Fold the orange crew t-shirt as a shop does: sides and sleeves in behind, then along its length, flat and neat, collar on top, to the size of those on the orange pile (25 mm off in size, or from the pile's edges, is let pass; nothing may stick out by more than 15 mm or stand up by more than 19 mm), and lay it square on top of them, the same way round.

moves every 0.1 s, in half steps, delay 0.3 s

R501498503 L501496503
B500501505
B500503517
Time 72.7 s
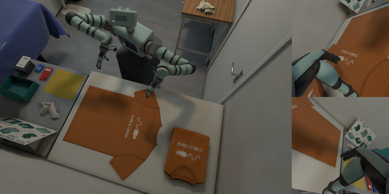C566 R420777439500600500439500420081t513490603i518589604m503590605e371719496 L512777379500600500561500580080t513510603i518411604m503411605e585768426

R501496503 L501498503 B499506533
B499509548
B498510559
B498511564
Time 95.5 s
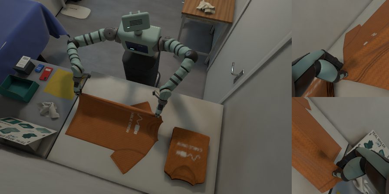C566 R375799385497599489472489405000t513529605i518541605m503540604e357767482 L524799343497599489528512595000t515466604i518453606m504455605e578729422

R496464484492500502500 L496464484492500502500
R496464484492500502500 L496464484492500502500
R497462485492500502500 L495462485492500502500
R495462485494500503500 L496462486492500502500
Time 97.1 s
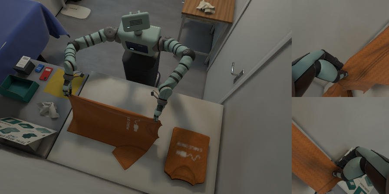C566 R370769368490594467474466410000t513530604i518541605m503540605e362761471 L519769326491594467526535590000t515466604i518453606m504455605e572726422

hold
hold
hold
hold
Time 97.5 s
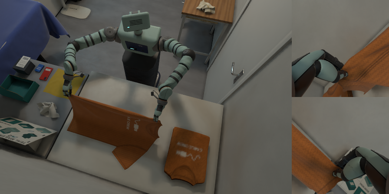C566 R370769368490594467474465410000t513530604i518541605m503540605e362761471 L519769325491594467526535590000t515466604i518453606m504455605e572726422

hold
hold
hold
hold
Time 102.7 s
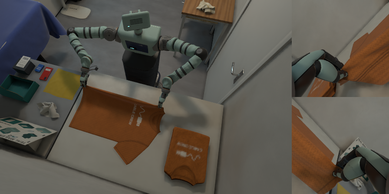C566 R380802404489592463474461412000t513530604i518541605m503540605e354762506 L529802362489592462526539588000t515466604i518453606m504455605e597736433

hold
hold
hold
hold
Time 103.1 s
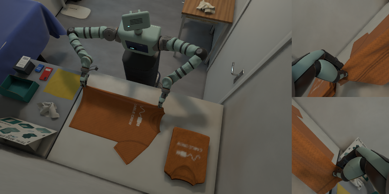C566 R380802404489592463474461412000t513530604i518541605m503540605e354762506 L529802362489592462526539588000t515466604i518453606m504455605e597736433

R503504511 L503502511
R505512519499498502500 L507510520
R506514522 L508512523
R507512520 L507514520
R507512520498500499500 L507514520e497498501
R507514520 L507514520e497498501
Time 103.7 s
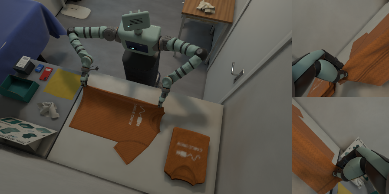C566 R381804405489592463474461412000t513530604i518541605m503540605e354762507 L529803363489592462526539588000t515466604i518453606m504455605e598737433

R505512519 L507512520e503504502
R504510521 L506512522497500501500e498496499
R506516522 L508516523
R507518520 L507518520500500500500
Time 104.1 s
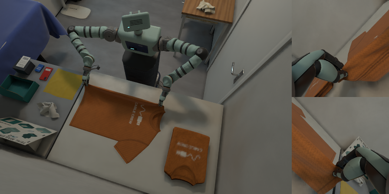C566 R382808410489592462475460412000t513530604i518541605m503540605e354762510 L531807368489592462526539588000t515466604i518453606m504455605e598737434

R505518519 L506518517
R505516519499500502500 L505518519
R507516520 L507516520
R506518522 L507516520e491500492
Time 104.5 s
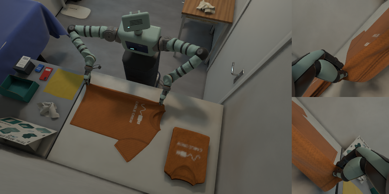C566 R383812414489592461475460412000t513530604i518541605m503540605e354762512 L532811372489591461526541588000t515466604i518453606m504455605e599738435

R504518521 L505518519e490496490
R505516519 L505518519e492500491
R505516519 L507516520
R505518519 L505516519
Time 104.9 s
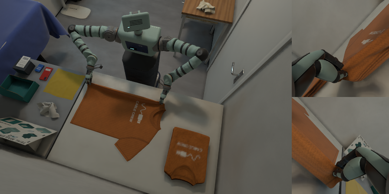C566 R385816418488591461475459412000t513530604i518541605m503540605e354763514 L534816376489591461526540588000t515466604i518453606m504455605e599738434

R505518519 L505518519
R505516519 L505518519e493500489
R505516519e501504505 L505516519e486498488
R505516519 L506516517e485502487
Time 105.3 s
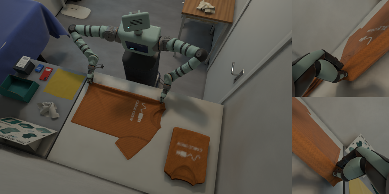C566 R386821422488591461475459412000t513530604i518541605m503540605e354764515 L534820380488591461526540588000t515466604i518453606m504455605e598739433

R502508513498500499500 L505508512e489502491
R500500504 L502500504e499498497
hold
hold
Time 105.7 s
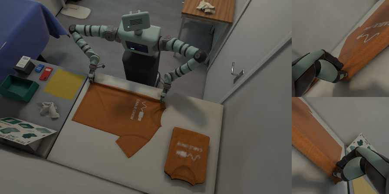C566 R387825426488591461475459412000t513530604i518541605m503540605e354765517 L536825383488591461526540588000t515466604i518453606m504455605e596739431

hold
hold
hold
R500498500 L502498501
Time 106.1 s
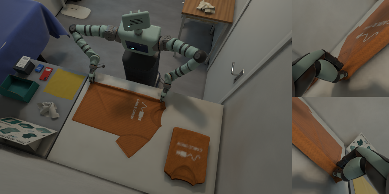C566 R387825426489591460475459412000t513530604i518541605m503540605e354766517 L536825384488592461526540588000t515466604i518453606m504455605e596739430

hold
R501498503
hold
hold
hold
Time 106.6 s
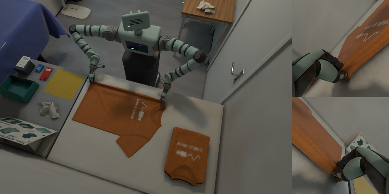C566 R387825426489591460475459412000t513530604i518541605m503540605e354766517 L536825384489592461526540588000t515466604i518453606m504455605e596740430

Rt506541474i496472481 L501496503497500501500
R501496505502500501500t505534482i497479488m501492495 Lt502471483i498523488m500510494
Rt502511496i499500498m500508500 L501496503t499493496i499504496m500496498
R500494504t500489500i500518500m500522501 L501494503t498515501i500487500m500486500
R500494504t500484500i500521500 L502494504t498520501i500483500m501484500
Rt500480500i500522499m501518500 L502494504500498500500t498523501i500482500m501483500
